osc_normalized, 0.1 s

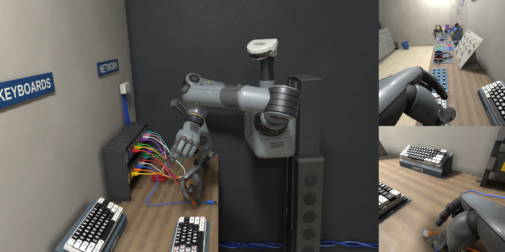R 396 140 36, -12 53 -84, 99 14 -5, 9, tips 25 28 124, 25 64 124, 6 44 75, -13 40 67. L 450 357 290, 54 11 -84, 19 -98 0, 9, tips 25 -29 124, 25 -65 124, 6 -43 75, -13 -40 67. Base. Camera 400 1439 674, 0 -97 -25, -100 2 -5

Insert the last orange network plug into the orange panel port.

[-0.008, 0.001, -0.038, 0.000, 0.000, 0.000, 0.80, 0.000, 0.000, 0.000, 0.000, 0.000, 0.000, 0.000, 0.000, 0.000, 0.000, 0.000, 0.000, 0.000, 0.000, 0.000, 0.000, 0.000, 0.000, 0.81, 0.000, 0.000, 0.000, 0.000, 0.000, 0.000, 0.000, 0.000, 0.000, 0.000, 0.000, 0.000, 0.000, 0.000, 0.000]
